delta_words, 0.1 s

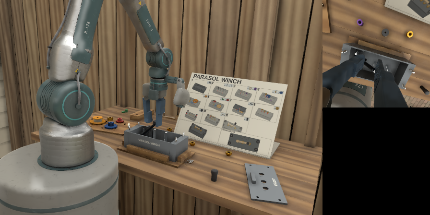R -2 355 1051, 0 100 0, 86 0 -52, 30. Base. Camera 465, 1 27 96, 100 -4 0

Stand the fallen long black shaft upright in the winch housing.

R left 7 up 7 away 4 tipaway 0 B500500500
